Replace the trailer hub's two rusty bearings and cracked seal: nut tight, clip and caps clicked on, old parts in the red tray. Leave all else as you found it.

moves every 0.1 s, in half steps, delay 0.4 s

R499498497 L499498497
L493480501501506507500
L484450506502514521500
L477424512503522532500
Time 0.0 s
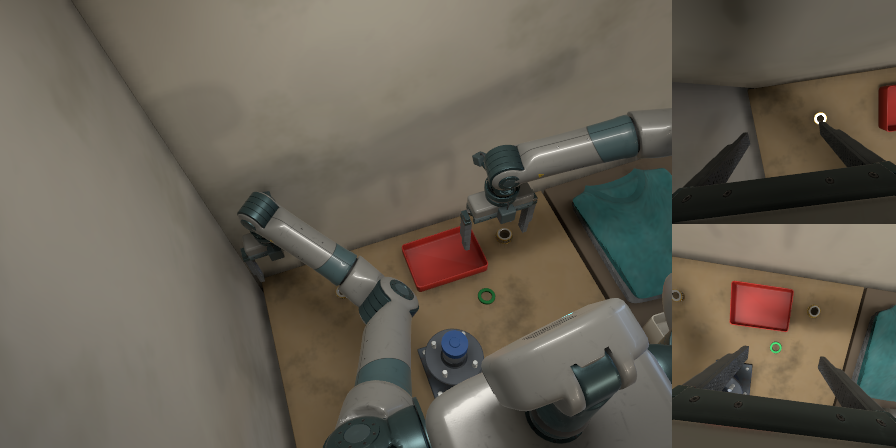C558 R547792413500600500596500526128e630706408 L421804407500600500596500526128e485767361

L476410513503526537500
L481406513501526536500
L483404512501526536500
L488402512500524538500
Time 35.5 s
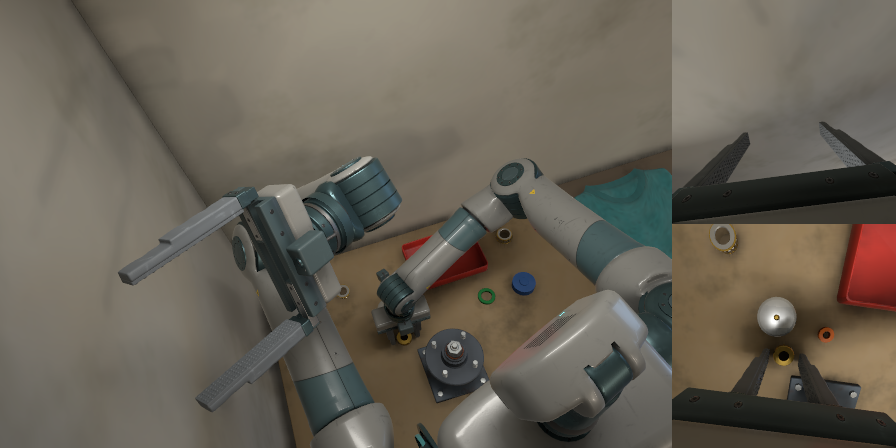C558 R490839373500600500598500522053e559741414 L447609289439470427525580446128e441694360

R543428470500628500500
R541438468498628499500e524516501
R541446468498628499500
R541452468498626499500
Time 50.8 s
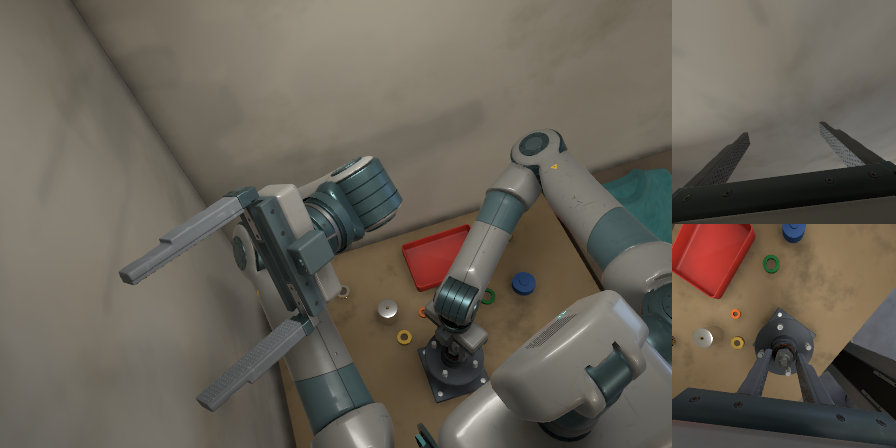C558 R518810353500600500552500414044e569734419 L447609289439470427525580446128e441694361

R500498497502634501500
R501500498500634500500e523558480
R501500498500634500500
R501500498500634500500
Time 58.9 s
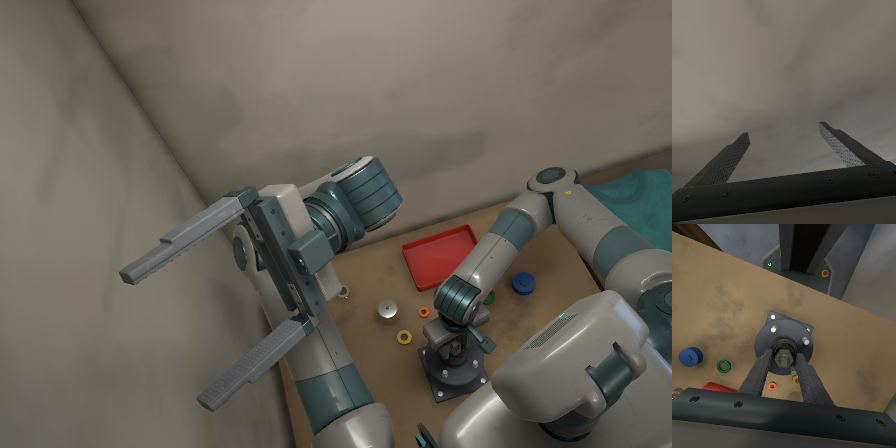C558 R518809353500600500404500472044e577756411 L447609289439470427525580446128e441694360

hold
R500498497500500500460
R501500498500500500460
R501500498500500500464
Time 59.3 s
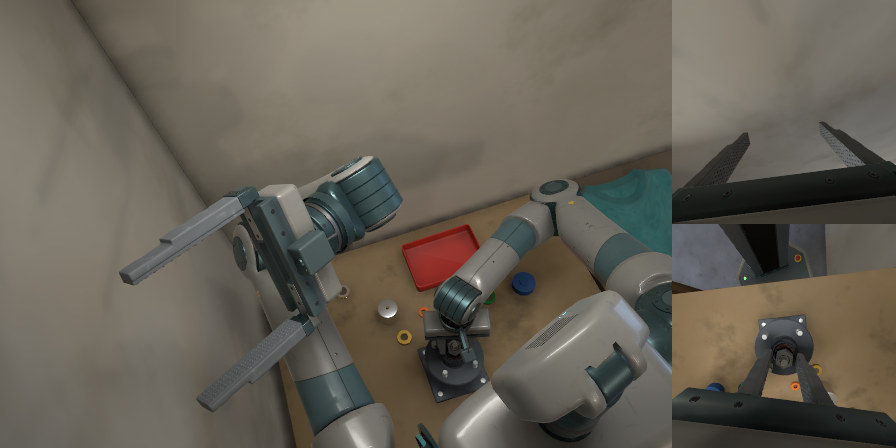C558 R519809353500600500400500500044e578760409 L447609289439470427525580446128e441694360

hold
hold
R501500498500472500500e499480512
R501500498500428500500
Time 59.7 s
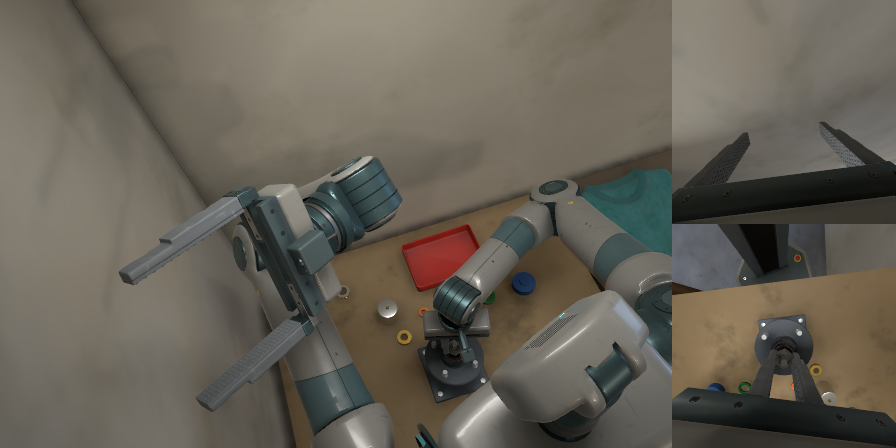C558 R519809353500600500400500500027e578760409 L447609289439470427525580446128e441694360

R501500498500390500500
R500500497500372500500
R500500497500368500500e483436530
R500500497500366500500
R500500497500366500500
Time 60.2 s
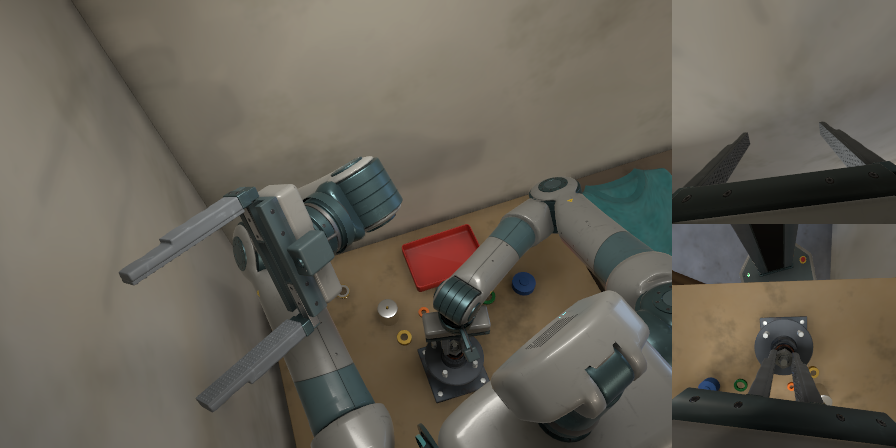C558 R519809353500600500403500476027e577755412 L447609289439470427525580446128e441694361

R500498497500366500500
R500498497500366500500e480438520
R500498497500366500500
R500498497500366500500
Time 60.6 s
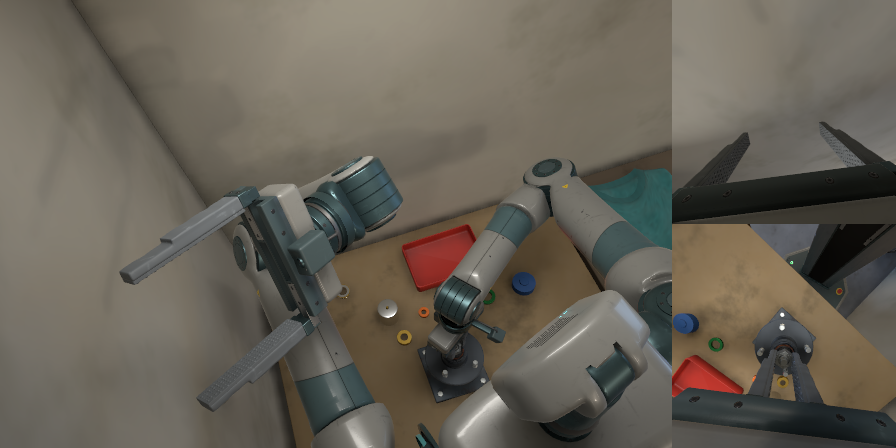C558 R519809353500600500449500414027e573744416 L447609289439470427525580446128e441694361

R500498497500366500500e476438512
R500498497500366500500
R500498497501366498500
R500498497501366498500e471438506
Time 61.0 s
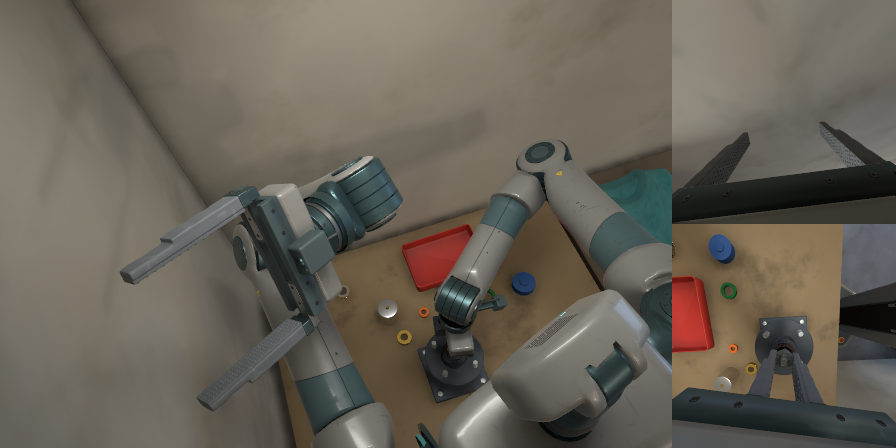C558 R519809353500600500527500404027e569734419 L447609289439470427525580446128e441694361

R500498497501366498500
R500498497501366498500e466436499
R500498497500366500500
R500498497500366500500e466434495
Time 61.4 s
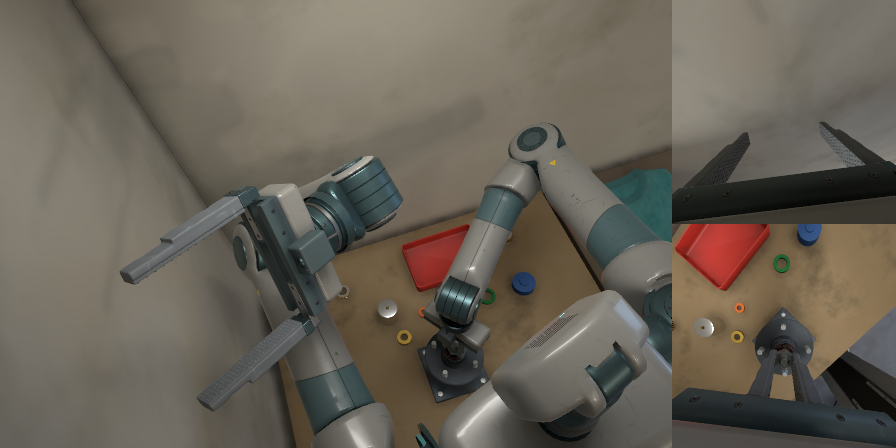C558 R519809353500600500588500453027e565724421 L447609289439470427525580446128e441694361

R500498497501366498500
R500498497501366498500
R500498497500366500500e464434488
R500498497500366500500
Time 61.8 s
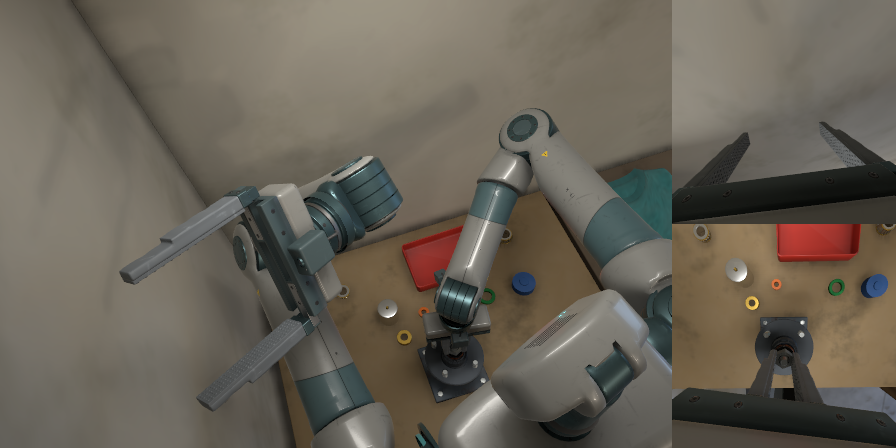C558 R519809353500600500595500530027e559713421 L447609289439470427525580446128e441694361

R500498497500364500500
R500498497500364500500e455434474
R500498497500366500500
R500500497502394501500
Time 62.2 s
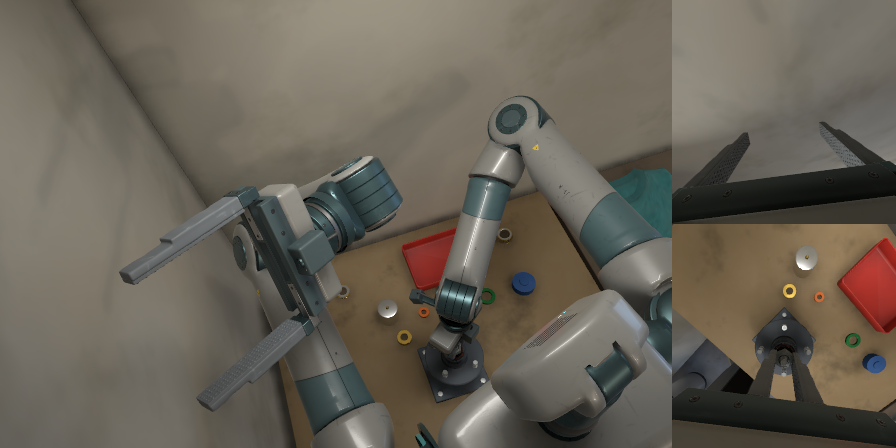C558 R519809353500600500544500590027e552701419 L447609289439470427525580446128e441694361

R501500498502438501500
hold
hold
hold
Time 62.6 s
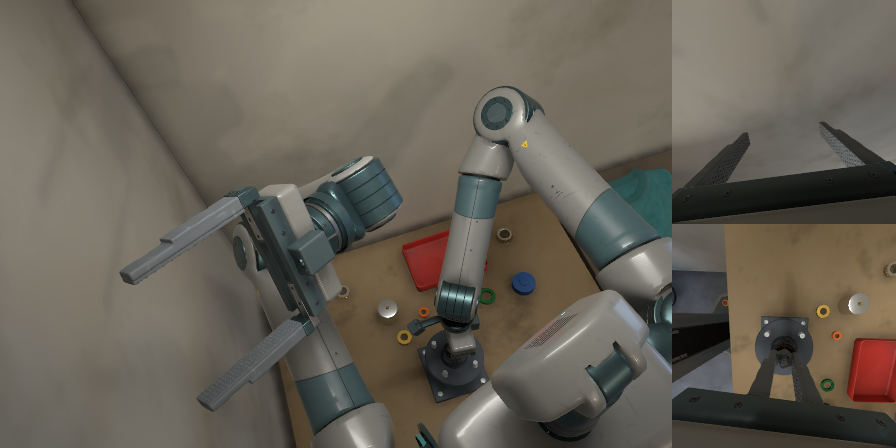C558 R519809353500600500466500594027e545691415 L447609289439470427525580446128e441694361

R500500497500500500517
hold
hold
R501498498502530501500e508506506
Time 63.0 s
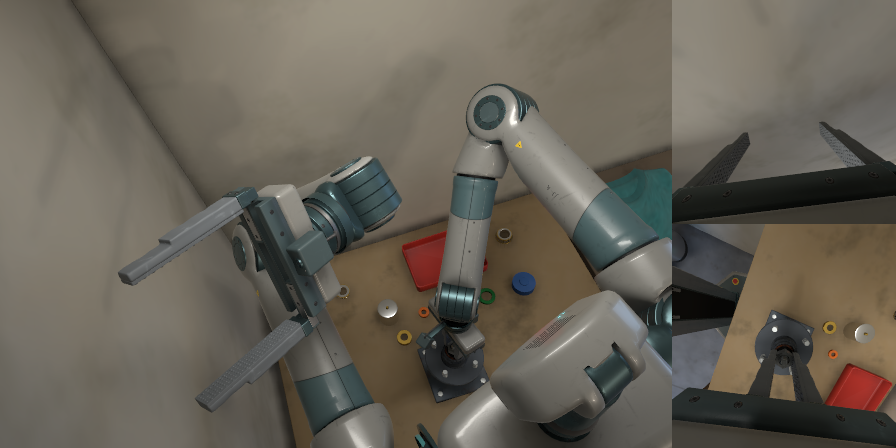C558 R519809353500600500449500586027e544689414 L447609289439470427525580446128e441694360

R501498498502572501500
R503498500500610500500
R503500500500628500500
R503500500500634500500e548564526
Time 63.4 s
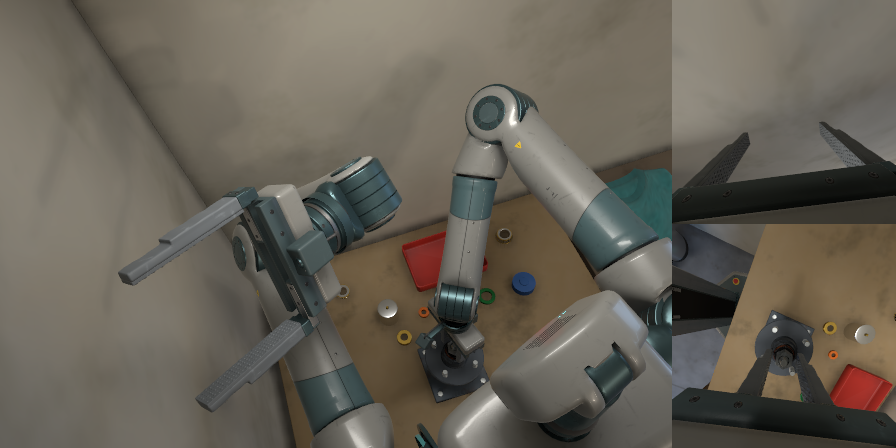C558 R518809353500600500450500586044e544690414 L447609289439470427525580446128e441694360

R501500498500634500500
R501498498500634500500
R501498498500634500500e542566511
R501498498502634501500
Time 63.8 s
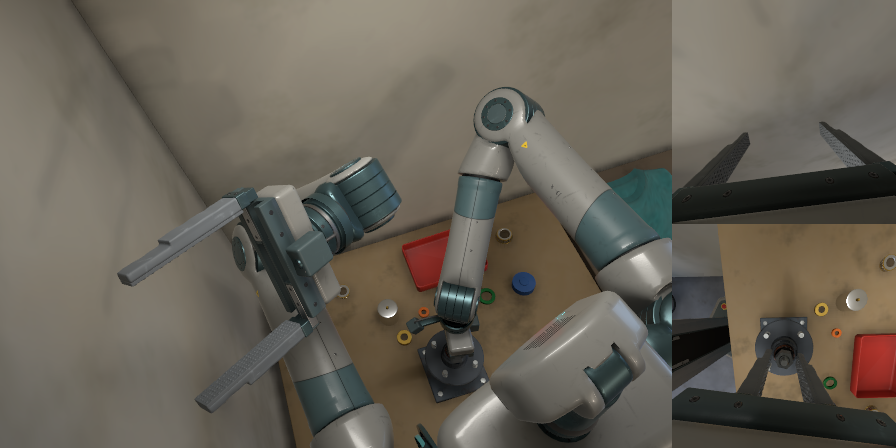C558 R518809353500600500510500599044e551700418 L447609289439470427525580446128e441694360

R501500498502634501500e535562506
R501500498500634500500
R501500498500634500500e535556504
R501500498500634500500
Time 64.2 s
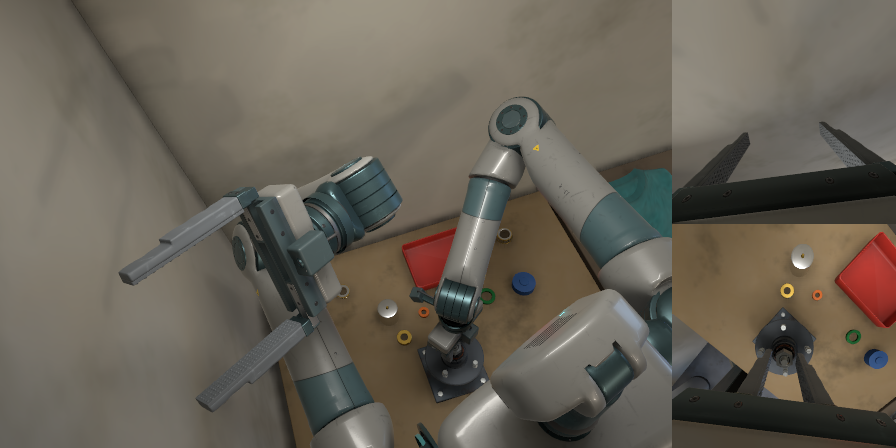C558 R518809353500600500579500561044e558711420 L447609289439470427525580446128e441694360

R500498497502634501500
R500498497502634501500
R501498498502632501500e529556494
R501500498502632501500
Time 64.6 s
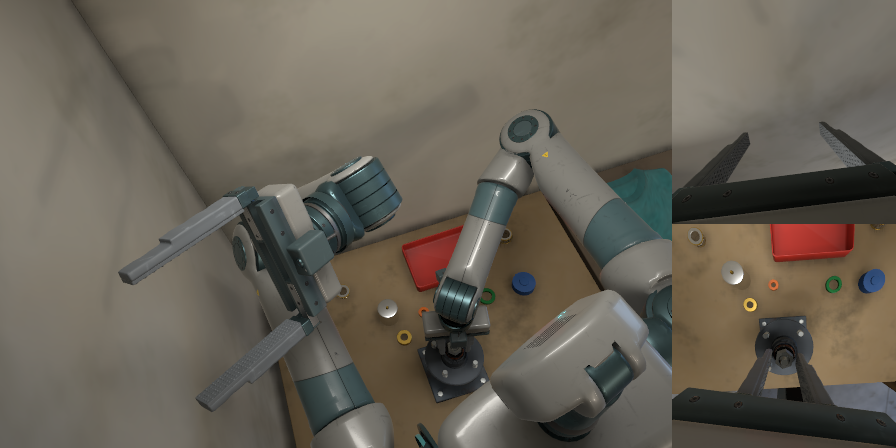C558 R519809353500600500599500486044e563721421 L447609289439470427525580446128e441694361

R501500498500634500500
R502500497500634500500e527558488
R501500498500634500500
R501500498502634501500
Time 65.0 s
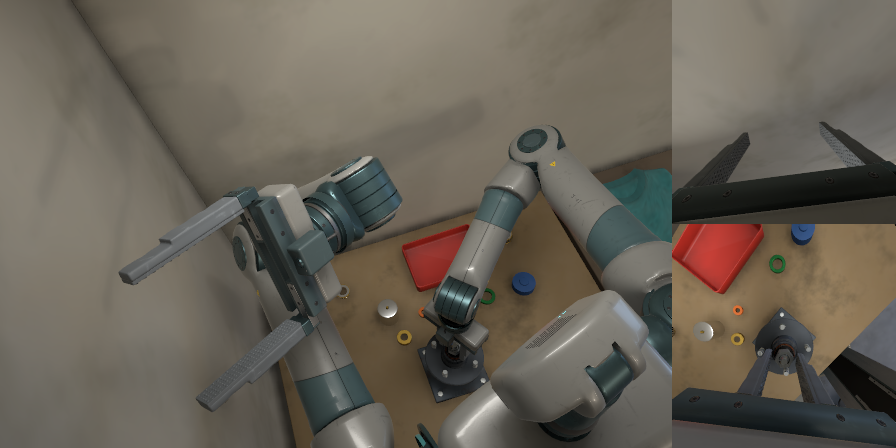C558 R518809353500600500558500419044e568732420 L447609289439470427525580446128e441694361

R501498498502634501500e523558480
R501498498502634501500
R500498497502634501500
R500500497500634500500e519558474
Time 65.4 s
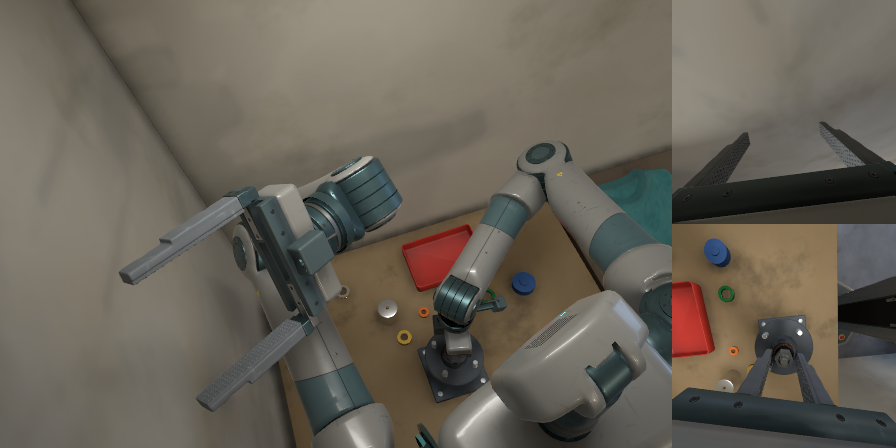C558 R518809353500600500482500402044e573743417 L447609289439470427525580446128e441694361

R500500497500634500500
R501500498500606500500
R501498498501562498500
R501498498503524500500
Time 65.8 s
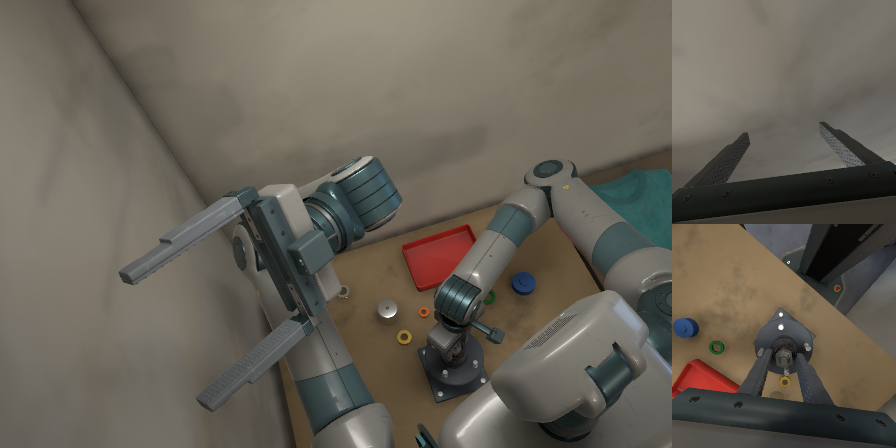C558 R519809353500600500416500445044e576753413 L447609289439470427525580446128e441694361

hold
hold
R501498498500500500460
R501498498500500500460
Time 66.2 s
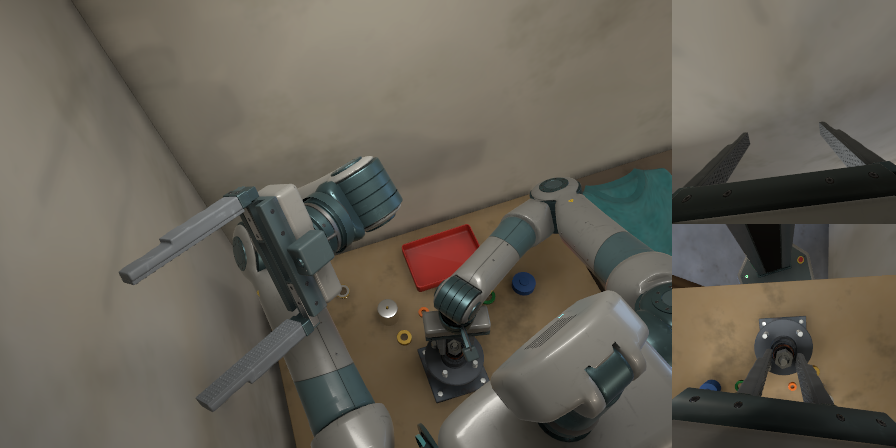C558 R519809353500600500400500499044e578759410 L447609289439470427525580446128e441694360

R501498498500500500464
hold
hold
R501498498500472500500
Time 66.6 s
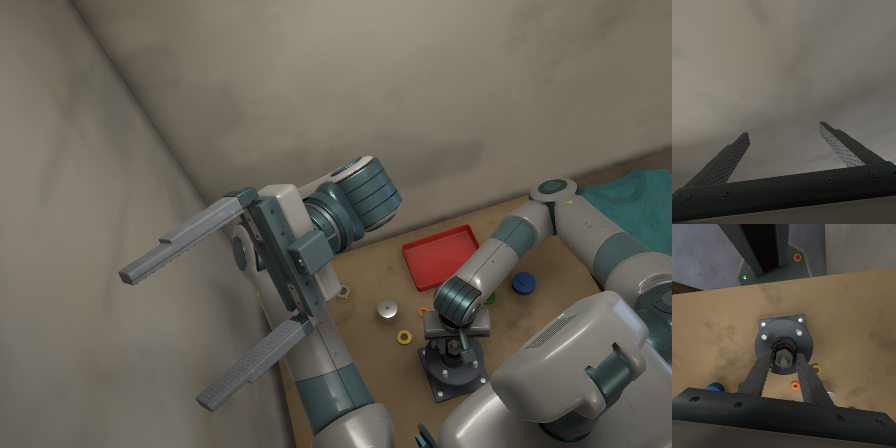C558 R519809353500600500400500500027e578759410 L447609289439470427525580446128e441694360

R501498498500432500500
R501498498500396500500e490446527
R501498498500378500500
R500498497500374500500
R500498497500372500500
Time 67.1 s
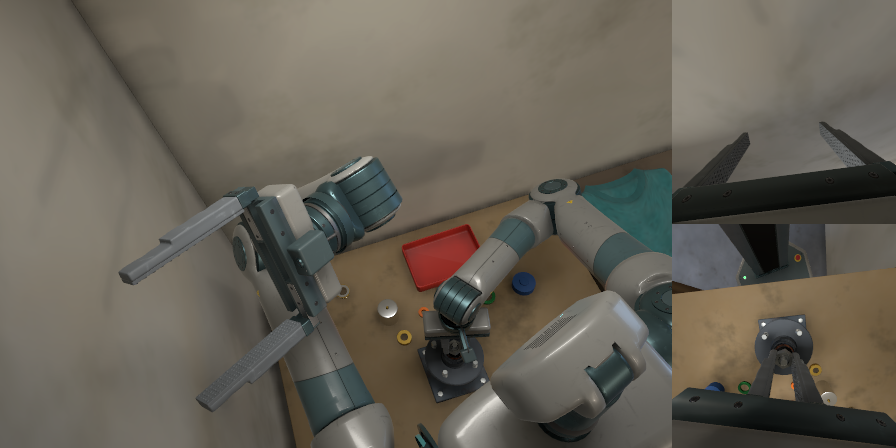C558 R519809353500600500400500491027e577758411 L447609289439470427525580446128e441694361

R500498497500372500500e479436524
R500498497500372500500
R500498497501372498500
R500498497501372498500
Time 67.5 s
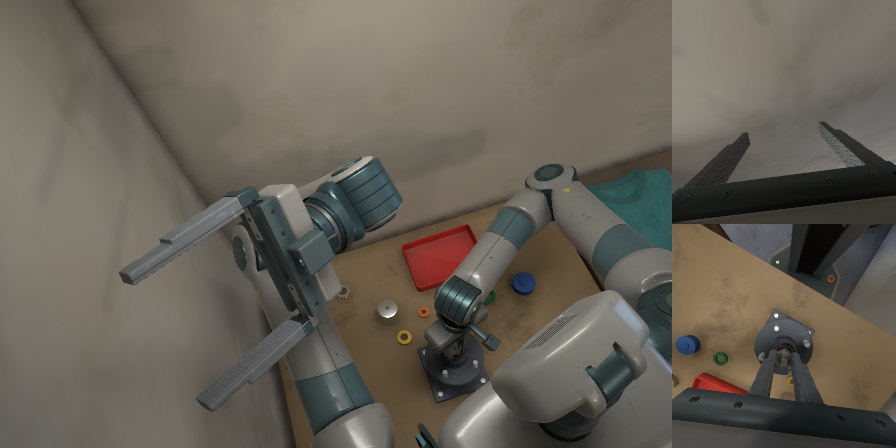C558 R519809353500600500430500428027e574748415 L447609289439470427525580446128e441694361

R500498497501372498500
R500498497501372498500e476442512
R500498497501372498500
R500498497501372498500e473438510
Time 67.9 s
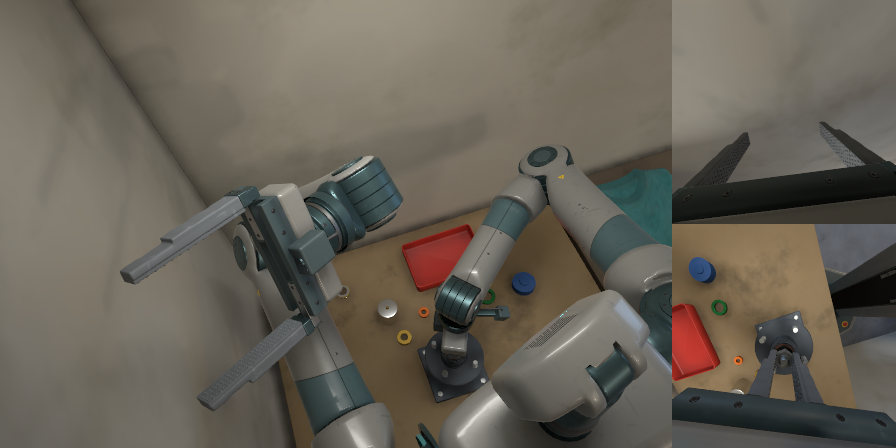C558 R519809353500600500500500400027e571737419 L447609289439470427525580446128e441694361

R500498497501372498500
R500498497501372498500e469438504
R500498497500372500500
R500498497500372500500e470436500
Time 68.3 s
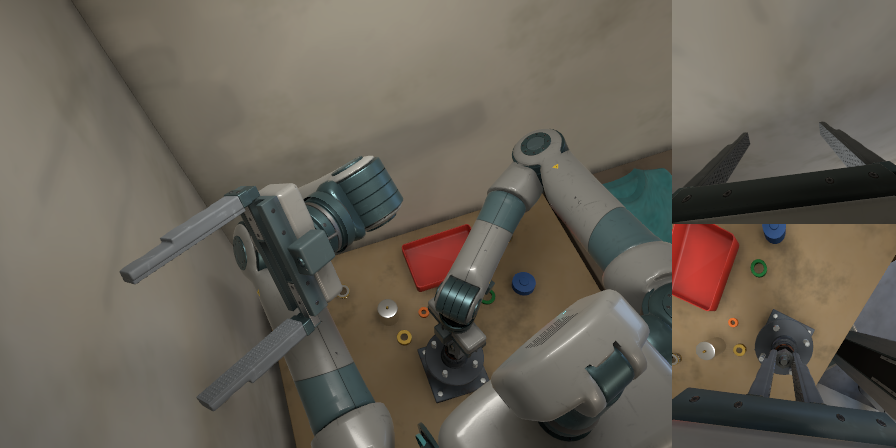C558 R519809353500600500569500428027e567728420 L447609289439470427525580446128e441694361

R500498497500372500500
R500498497500372500500
R500498497500372500500e468438493
R500498497502372501500
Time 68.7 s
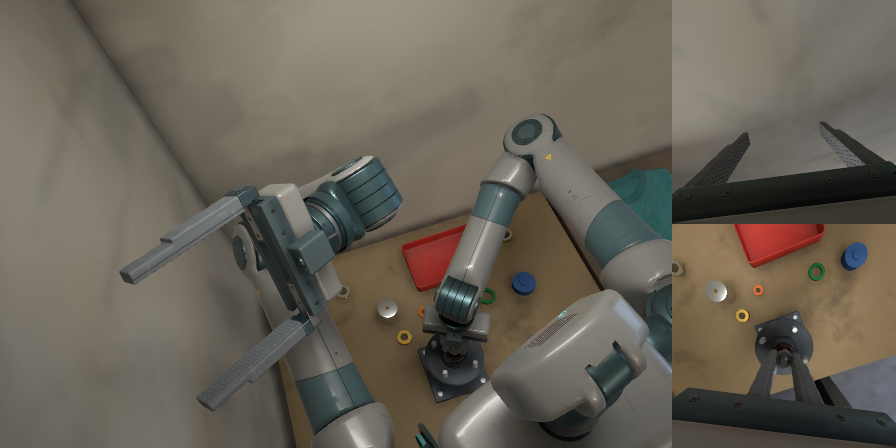C558 R519809353500600500600500497027e562717421 L447609289439470427525580446128e441694361

R500498497502372501500
R500498497500372500500e464436485
R500498497500398500500
R500498497500440500500
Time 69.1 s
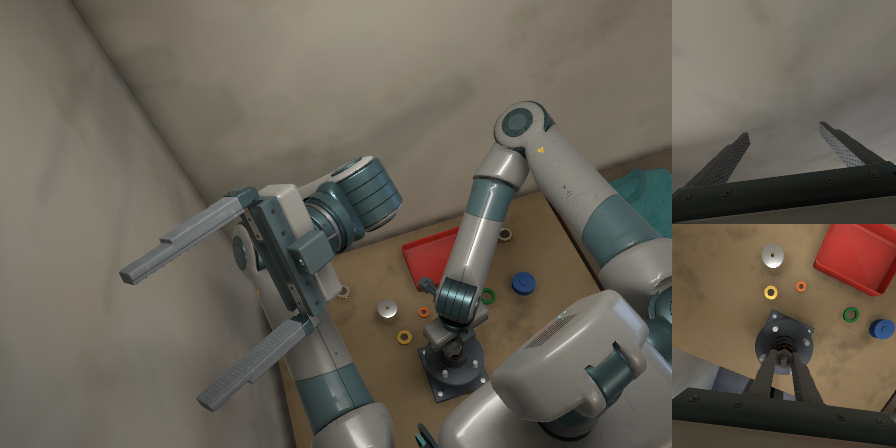C558 R519809353500600500574500567027e556707420 L447609289439470427525580446128e441694361

R501498498
hold
hold
R501496498
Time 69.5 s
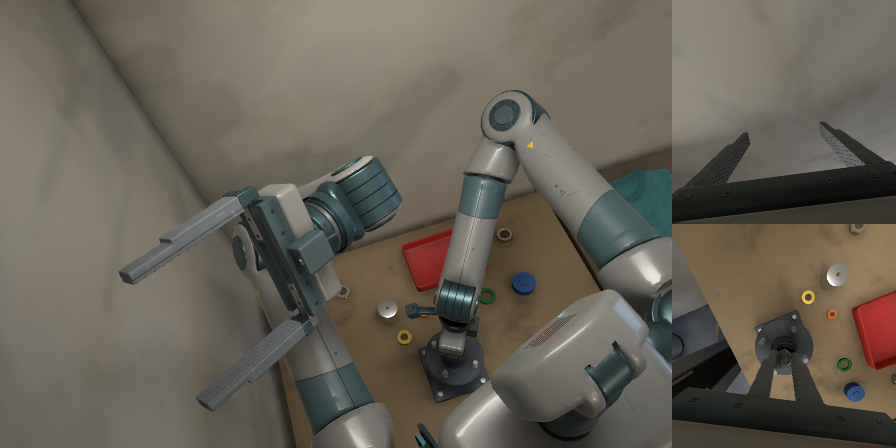C558 R518809353500600500514500599027e550698418 L447609289439470427525580446128e441694361

R502478497
R501456498
R502444507500508500500
R503450520500518500500
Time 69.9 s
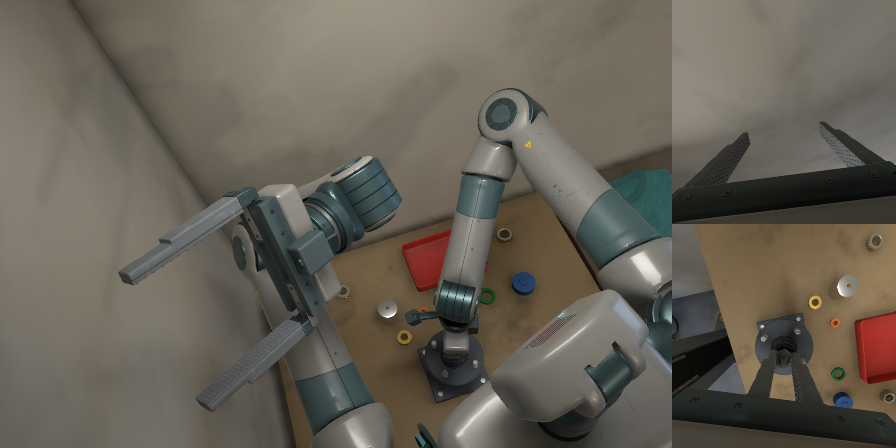C558 R518809353500600500509500600027e550698418 L447609289439470427525580446128e441694360

R508478549500544500500
R511512578500570500500e587510530
R514546601500590500500e604542535
R517568608500596500500e602558531
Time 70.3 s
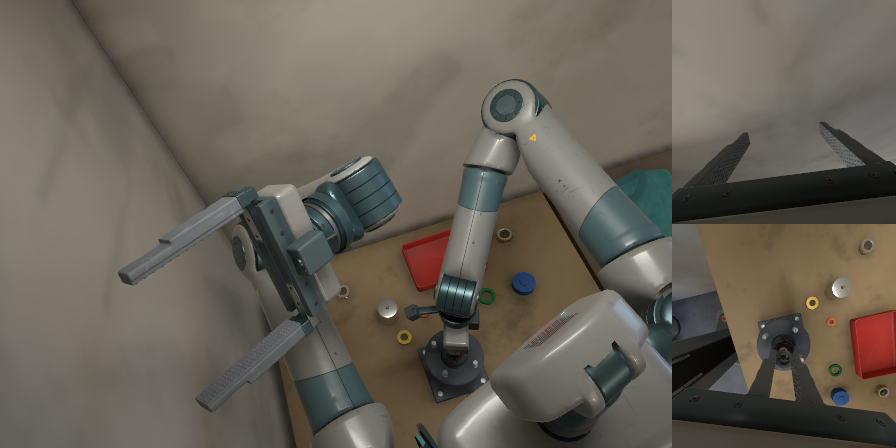C558 R518801354500600500513500599027e553691418 L447609289439470427525580446128e441694360

R515582606502594501500
R514592601503588500500
R513602590503580500500
R511608578503570500500
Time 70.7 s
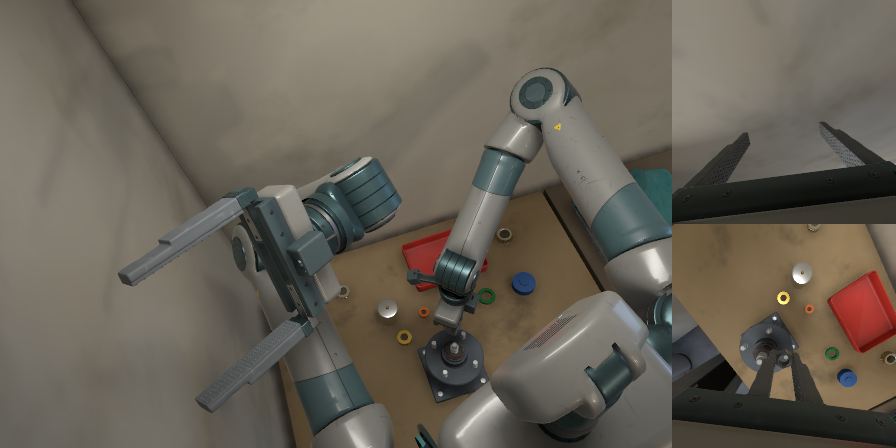C558 R520806369500600499557501582027e569695424 L447609289439470427525580446128e441694360

R509610562502556501500
R506606545502542501500e537602490
R504590525502524501500e527592488
R502572511502512501500
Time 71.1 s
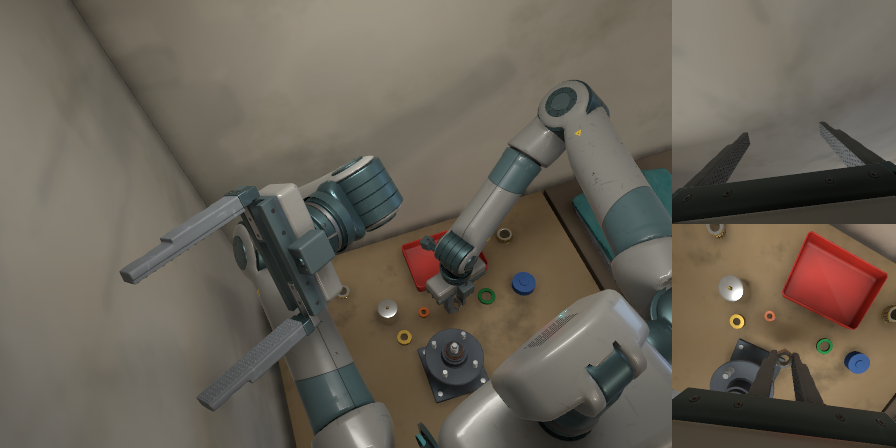C558 R523824386501600499589500545027e581710426 L447609289439470427525580446128e441694361

R500552503
R498536499502502501500
R498520499
hold
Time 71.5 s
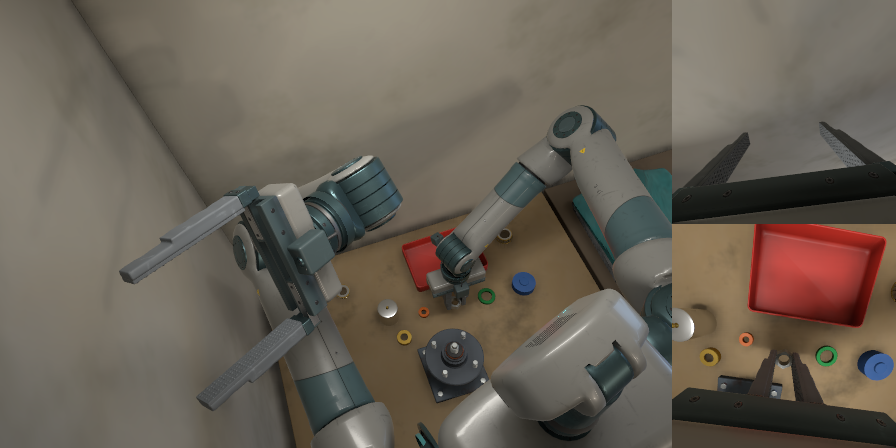C558 R524841392500600499596500527027e586726424 L447609289439470427525580446128e441694361

R500502497
hold
hold
R500500497500500500523
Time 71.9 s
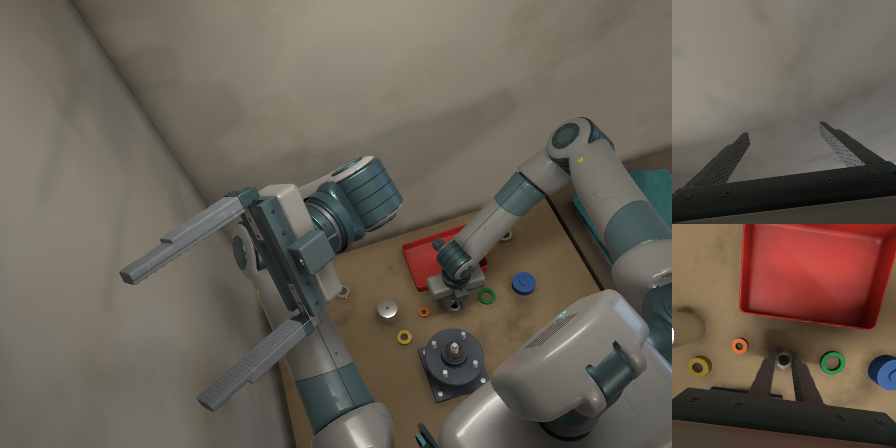C558 R523846393500600500597500526027e586729423 L447609289439470427525580446128e441694361

hold
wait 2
R501486498
R501466498
R500438490
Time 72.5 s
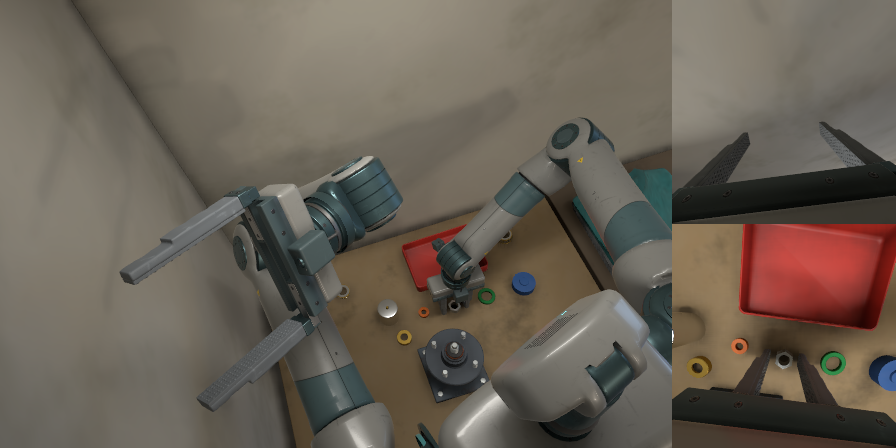C558 R523846393500600500597500526050e586730423 L447609289439470427525580446128e441694360

R498412473
R494394455e489436512
R492390437
R492394421
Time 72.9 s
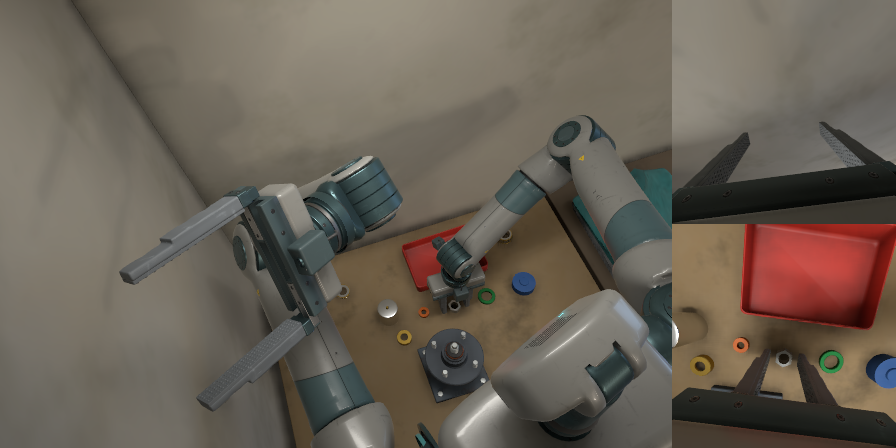C558 R523841392500600500597500526050e587727424 L447609289439470427525580446128e441694360

R492400411
R489406404
R489412402
R488420399
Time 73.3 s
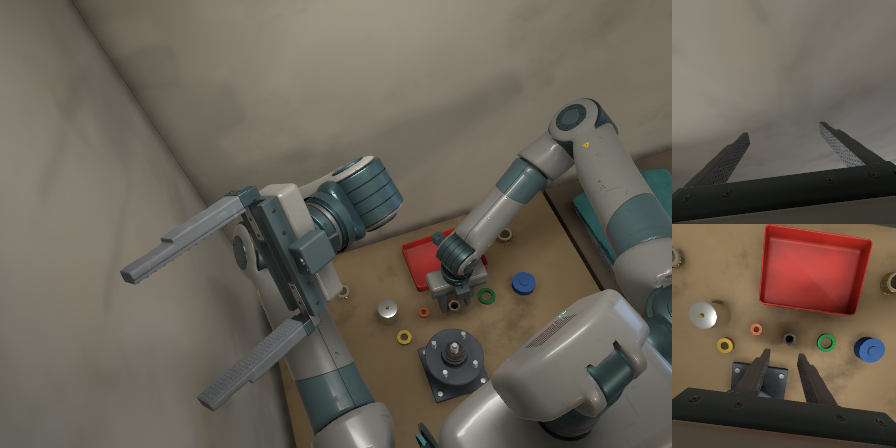C558 R522823383499600500597500526050e584716425 L447609289439470427525580446128e441694361

R489432402e418472486
R490452413e423486482
R492478427e436502485
R496510449e458526486
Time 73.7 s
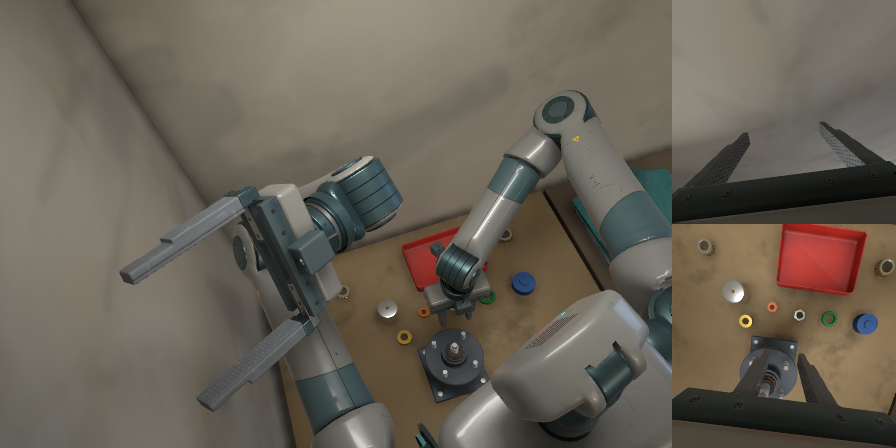C558 R520807367500600500597500526050e574711425 L447609289439470427525580446128e441694361

R499544472e478546489
R500558490e495548494
R501554498
R503536500
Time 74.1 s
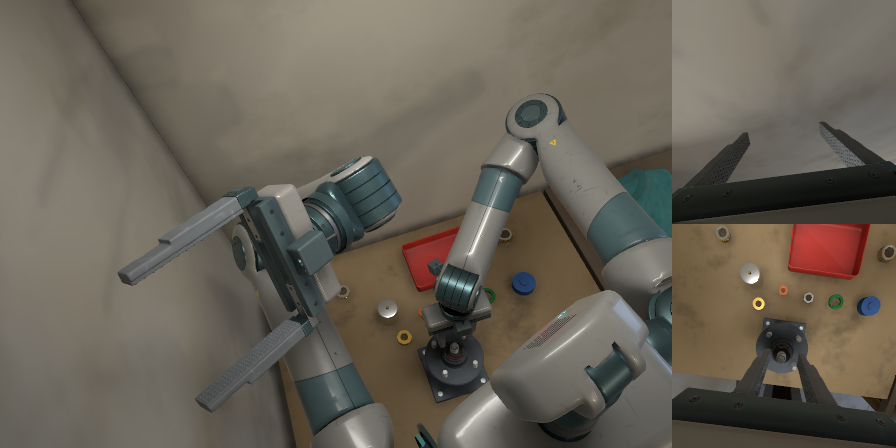C558 R519802354500600500597500526050e562710422 L447609289439470427525580446128e441694361

R501518498
hold
hold
hold
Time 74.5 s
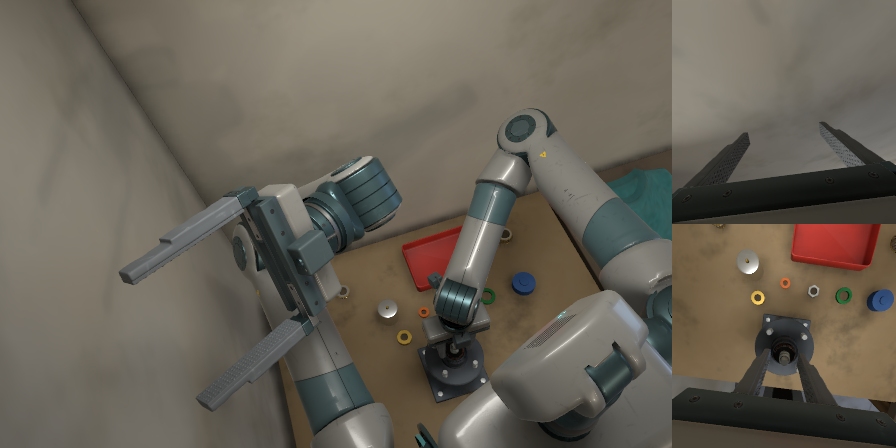C558 R518811353500600500597500526050e561718421 L447609289439470427525580446128e441694361

hold
R501498498500500500460
R501498498500500500460
R501498498500500500461
hold
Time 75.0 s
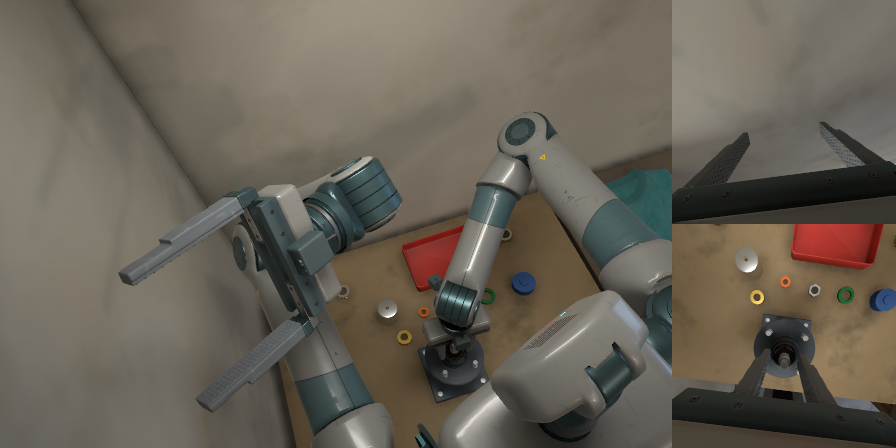C558 R519812353500600500597500526050e561719420 L447609289439470427525580446128e441694361

R501488498
R501468498
R501446498
R501430498
R510434507
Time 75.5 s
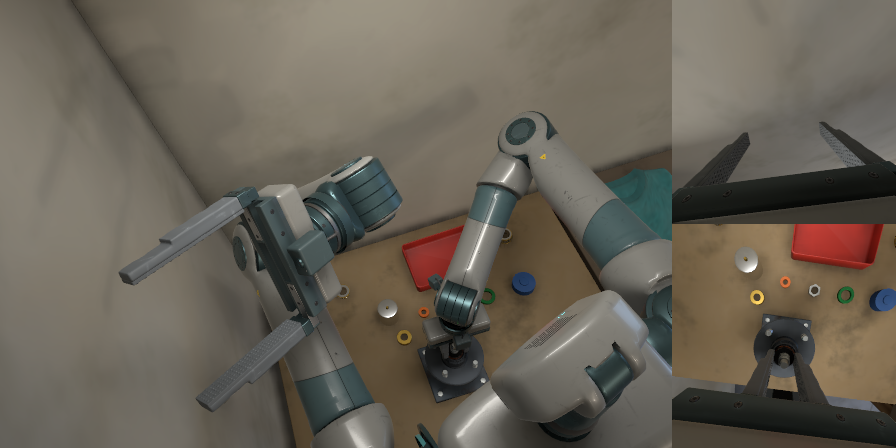C558 R519812353500600500597500526036e561718421 L447609289439470427525580446128e441694361

R525454524
R545490544
R562526561e606502522
R570554570e618520519
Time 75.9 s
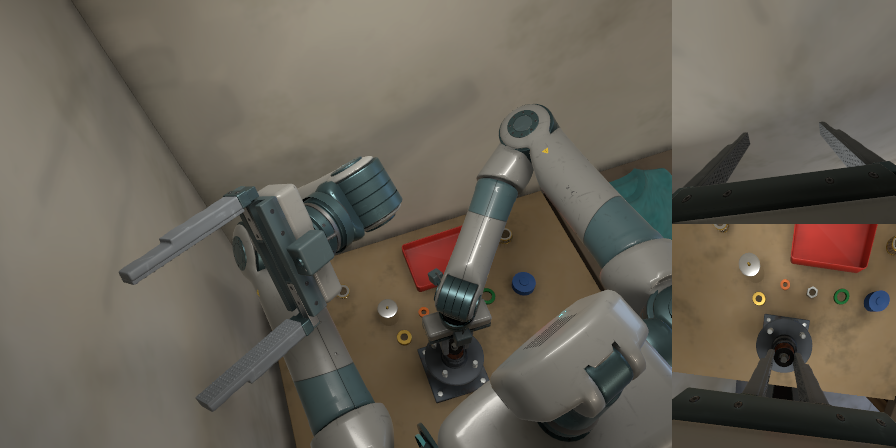C558 R519803353500600500597500526036e561710422 L447609289439470427525580446128e441694361

R572572571e619532512
R567586568e611540506
R562592561
R554600555
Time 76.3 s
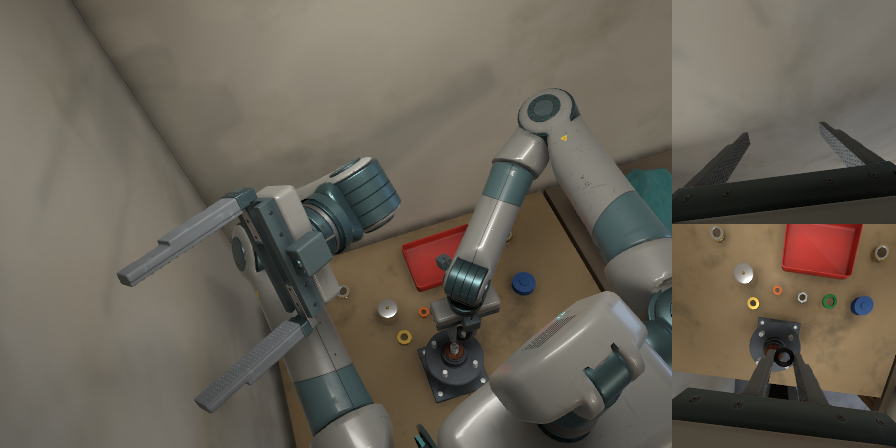C558 R526802361500600500597500526036e577709425 L447609289439470427525580446128e441694360

R547606548
R538606539e565574484
R530600527e553578480
R520588517
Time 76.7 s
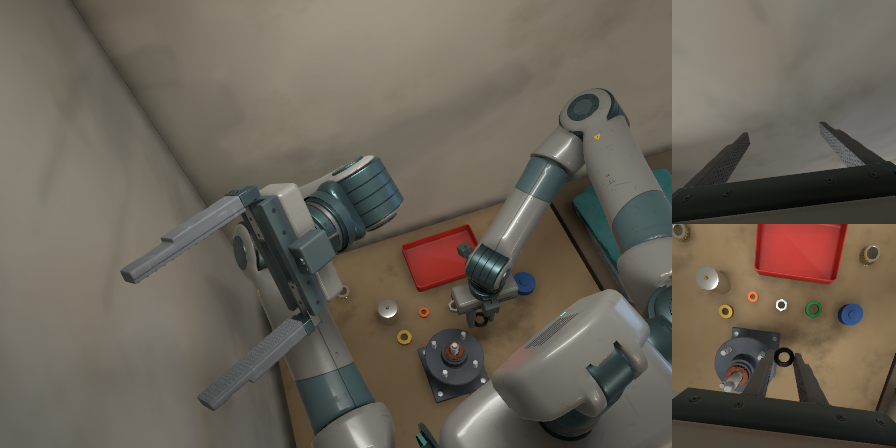C558 R538817373500600499597500526036e596717426 L447609289439470427525580446128e441694360

R510570507
R503552502
R500538500
R500526497
